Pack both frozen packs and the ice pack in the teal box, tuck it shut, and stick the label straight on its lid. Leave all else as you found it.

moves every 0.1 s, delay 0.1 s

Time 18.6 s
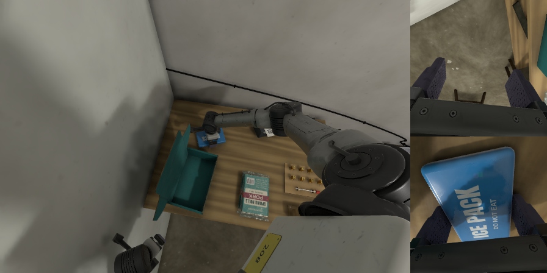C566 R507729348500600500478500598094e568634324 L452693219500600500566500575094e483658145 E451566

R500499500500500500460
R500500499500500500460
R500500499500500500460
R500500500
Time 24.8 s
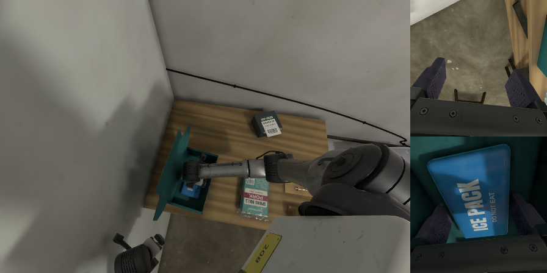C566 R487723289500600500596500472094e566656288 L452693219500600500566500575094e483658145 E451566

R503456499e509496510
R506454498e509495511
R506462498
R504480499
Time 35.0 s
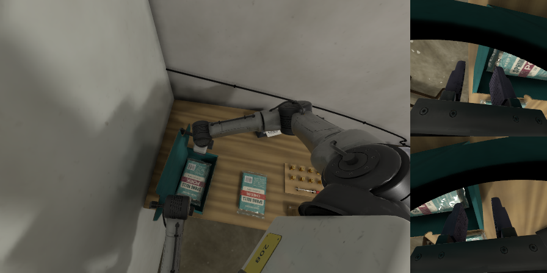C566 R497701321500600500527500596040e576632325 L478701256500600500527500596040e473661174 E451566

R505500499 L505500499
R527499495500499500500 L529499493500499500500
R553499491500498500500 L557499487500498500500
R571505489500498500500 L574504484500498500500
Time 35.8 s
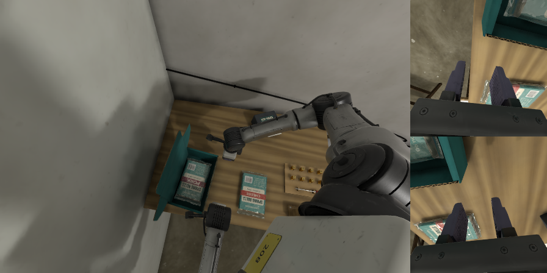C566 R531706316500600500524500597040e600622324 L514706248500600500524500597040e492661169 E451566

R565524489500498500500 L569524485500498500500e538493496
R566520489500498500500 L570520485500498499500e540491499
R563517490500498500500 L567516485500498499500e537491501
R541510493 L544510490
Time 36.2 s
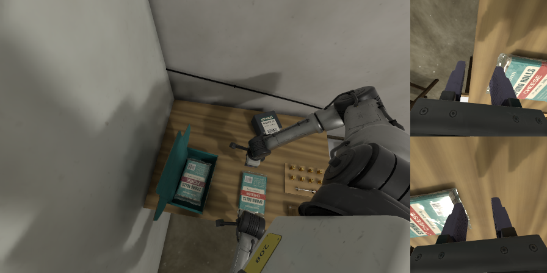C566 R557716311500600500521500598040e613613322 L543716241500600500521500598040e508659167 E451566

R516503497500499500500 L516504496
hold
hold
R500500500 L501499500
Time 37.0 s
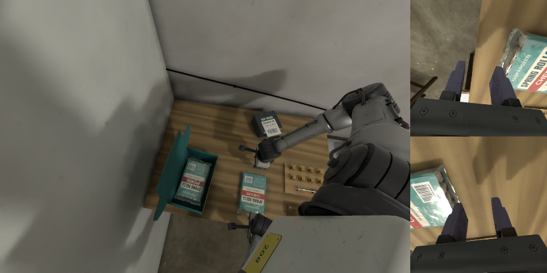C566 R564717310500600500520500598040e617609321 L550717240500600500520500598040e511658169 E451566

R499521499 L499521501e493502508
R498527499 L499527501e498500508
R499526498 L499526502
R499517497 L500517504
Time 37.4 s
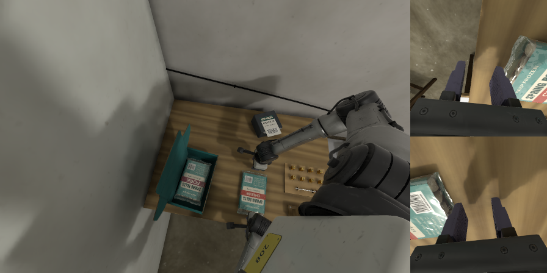C566 R564727310500600500520500598040e615617318 L550727240500600500520500598040e508659174 E451566

R498507494 L501507506
R499501493 L502501508
R499500493 L502500508
R499500494 L501499506
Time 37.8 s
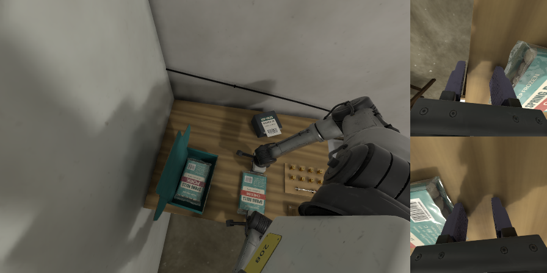C566 R564729307500600500520500598040e614619317 L550729242500600500520500598040e509658176 E451566

hold
hold
R499479496 L501478503
R498457497 L500457503e499501490
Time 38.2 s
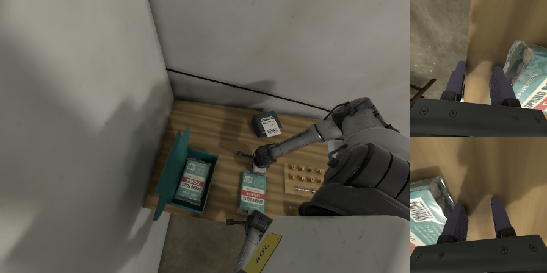C566 R563726307500600501520499598039e615617317 L550727242500600499520501598039e509658176 E451566

R498446498 L500445505e498501490
R495450498 L496449505e498501493
R486458498 L487456505501500500500e495501496
R478466500 L478465507e489502498
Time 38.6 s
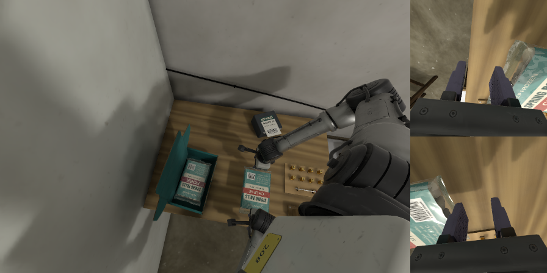C566 R561706308500600501520499598038e618604323 L548707243500600499520501598039e508658172 E451566

R468476503499501500500 L467476510501501500500
R462484504499502500500 L460484511501502500500
R455492505499502501500e480522503 L452491512
R451497505498502501500 L447495513501502499500
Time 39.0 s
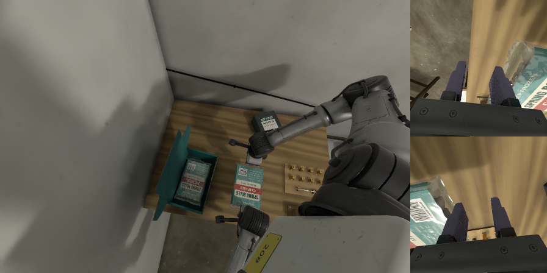C566 R547699310501600501522499598039e613608325 L533700246499600499522501598039e500660172 E451566

R447499507498502501500 L444498514501502499500
R446499507499502501500 L444498514501502500500e464503506
R447499507499502501500 L445499514501502500500e463502506
R447500507 L444498514e465500506
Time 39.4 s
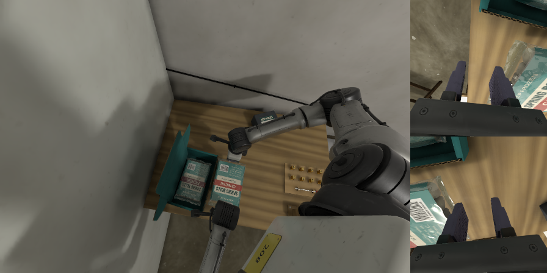C566 R529699314500600501524499597038e604617325 L513700250499600499524501597039e489661173 E451566

R446500507499501501500 L444498514501502499500e467498506
R446499507499502500500 L444498514e467497506
R446499507 L444499514501502500500e467496507
R449499506499501501500 L448499514e470496507
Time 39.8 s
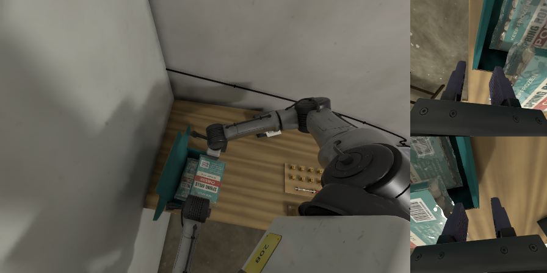C566 R506699318501600501527499596039e584630325 L488700255500600499527501596039e472660176 E451566

R467499503 L467498510
R486499499 L487498506
R499500497499500500500
hold
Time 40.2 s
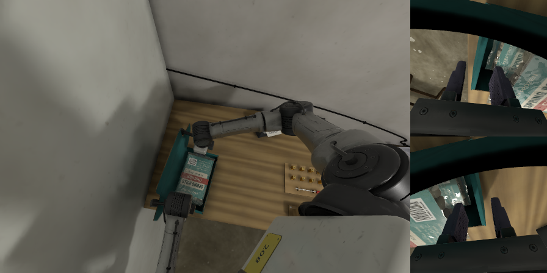C566 R498699320500600501527499596038e576632324 L479700257500600499527501596039e467660177 E451566

hold
hold
hold
hold
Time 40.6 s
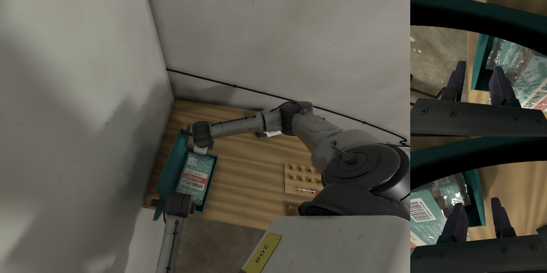C566 R498699320500600501528499596038e576632324 L479700257500600499527501596039e467660177 E451566

R494513498 L496512504
R490526499 L493526505
R490534497 L493533504
R494533497 L496531503
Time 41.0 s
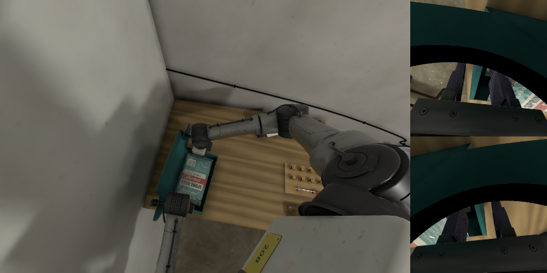C566 R495706320500600501528499596039e574635323 L477707257500600499527501596039e467660177 E451566

R498529497 L500527504
R499522497 L501521503
R499512497 L501511503
hold
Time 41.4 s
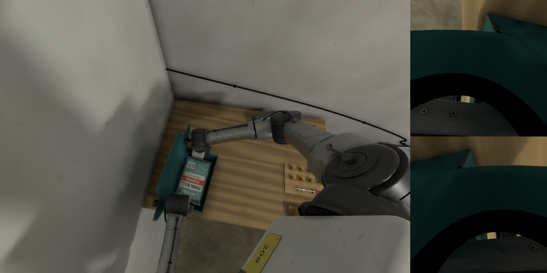C566 R495717320500600501528499596039e570639319 L477717257500600499527501596039e469660177 E451566

hold
hold
R500500500 L499499500
R500497503 L499496497
R501484504 L499484496
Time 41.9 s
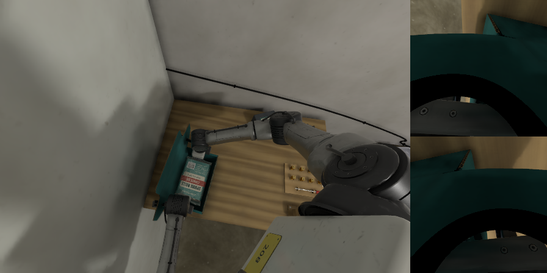C566 R495717321500600500527500596040e570639319 L476717257500600500527500596040e468660176 E451566

R501469503 L500470497e493499494
R504462501 L504462499
R506463499 L506463498
R506476498 L506476498
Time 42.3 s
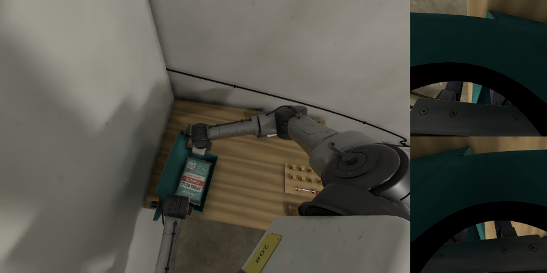C566 R496705321500600500527500596040e573635322 L477705256500600500527500596040e467660175 E451566

R503491499
hold
hold
R500500500 L500499500
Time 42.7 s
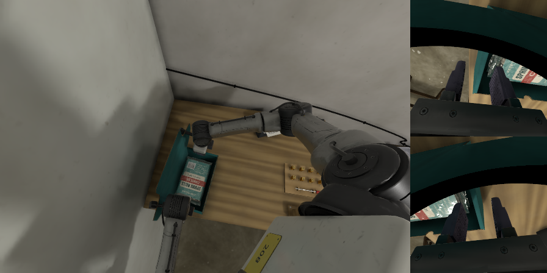C566 R497701321500600500527500596040e576633324 L478701256500600500527500596040e467660175 E451566

R500495500e499493502 L500495500e498494500
R500487500e499485502 L500487500e499486500
R500478501e500478501 L500479500e499479500
R500474500e501476501 L500474500e500477500
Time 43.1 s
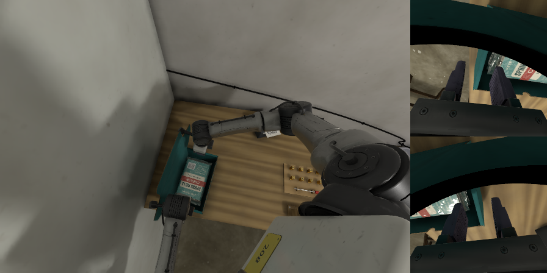C566 R497701321500600500527500596040e576633324 L478701256500600500527500596040e467660175 E451566

R500473500e501476501 L500473500e500477500
R500475500e500477501 L500475500e500478500
R500482500e500479499 L500481500e500478500
R500490500e499485498 L500490500e500483499
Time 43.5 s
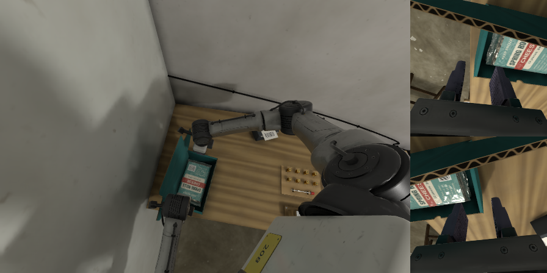C566 R497700321500600500527500596040e576632325 L478700256500600500527500596040e466660175 E451566

hold
hold
hold
hold
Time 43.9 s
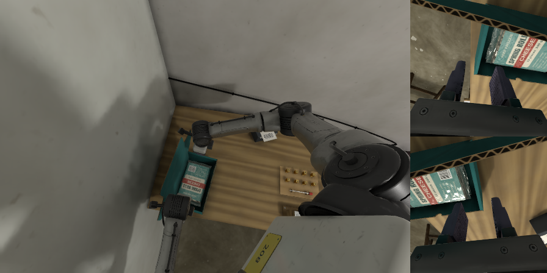C566 R497701321500600500527500596040e575633324 L478702256500600500527500596040e467660175 E451566

R496494505499489503496 L493494498503512501496
R492489510497477506500 L487489496506523503500
R488486514496471508500 L482486495508529505500
R488486514495471508500 L483486495508529504500
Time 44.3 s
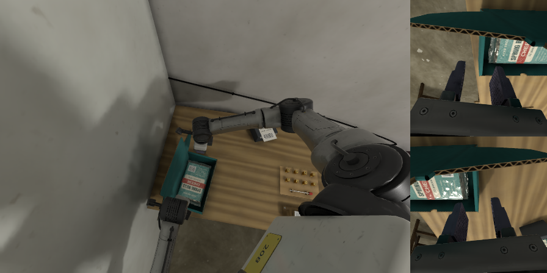C566 R494698324494600496502504600036e576629327 L474698254497600507551495586036e459658171 E451566

R490486513495472508500 L484486495508529504500
R490486513495472508500 L484486495508529504500
R490486513496471508500 L485486495508529504500
R490487512496473508500 L486487495507527504500
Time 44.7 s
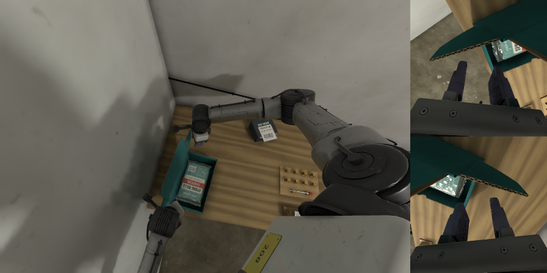C566 R491693329487598486467509594036e575625331 L468693253496598519578491561036e449654166 E451566

R493491507497482505500 L490492497504517503500
L496497499502507501500e489494498
R501500500
hold
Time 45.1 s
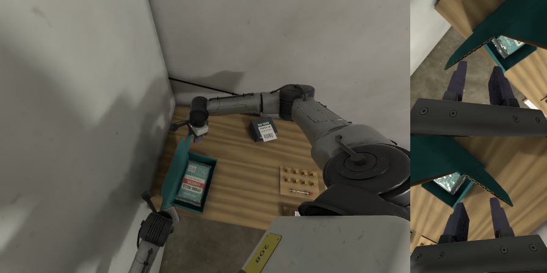C566 R488690331485597480448510585036e573623333 L465690251498597525590491543036e440650163 E451566

hold
Le516508496
Le532515493
L502500500e542518492
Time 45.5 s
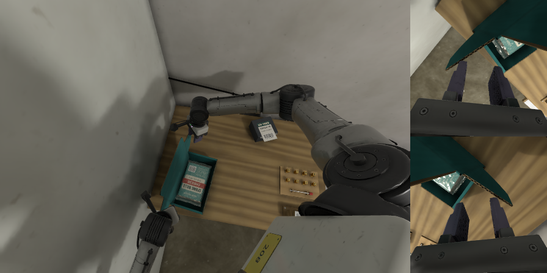C566 R488690332485597480448509585036e573623333 L465690251498597525590491543036e446653161 E451566

Le544516494
Le546515496
Le547513498
Le547511501
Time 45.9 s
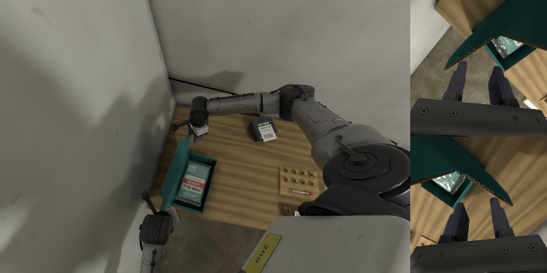C566 R488690332485597480448510585036e573623333 L465690252498597525590491543036e464659160 E451566

Le539507502
hold
L499500500
hold
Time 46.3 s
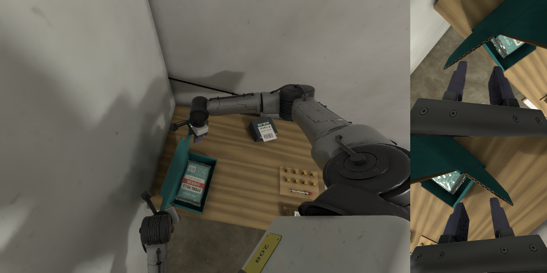C566 R488690332485597480448509585036e573623333 L465690252498597525590491543036e474660160 E451566

hold
R500499500500498501500 L500499500500502500500
R496494505498489504500 L494494498503511502500
R493489510497478506500 L488489496506522503500
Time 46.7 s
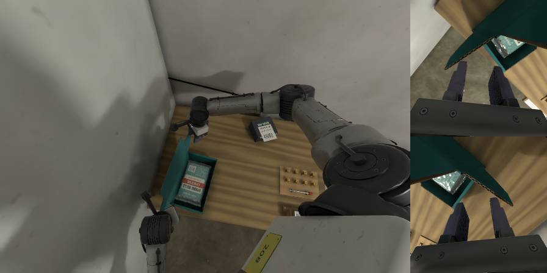C566 R488689332485596478443509581036e573622333 L464689251499597526592491538036e471660159 E451566

R490486513496472508500 L484486495508528504500
R490486512496471508500 L485486495508529504500
R491487512495471508500 L487487494508529504500
R491489511495472508500 L487489495508528504500
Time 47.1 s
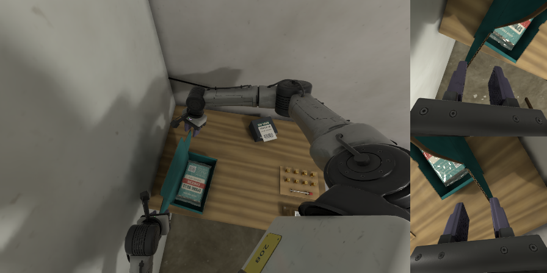C566 R484684337485593466415505552036e568620336 L459683249505593536600495498036e456655152 E451566

R492498509496477507500 L488498495506523503500
R495507508498482505500 L490507496505518502500
R498509504499490502500 L495509497503510501500
hold
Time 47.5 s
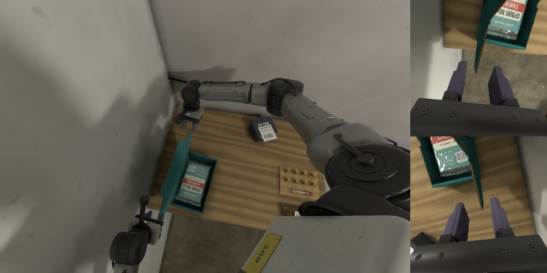C566 R482684340488591459404500529036e563620336 L455684248512591540596499473036e448652148 E451566

hold
hold
R498512495 L502512506
R496524490 L504524512
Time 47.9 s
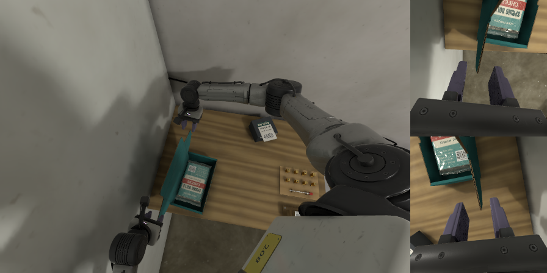C566 R481686340488591459404500528036e562621335 L455686248512591540596500472036e448651148 E451566

R496532486 L505531514
R497529487 L503528512
R498518492 L502518508
R499507497
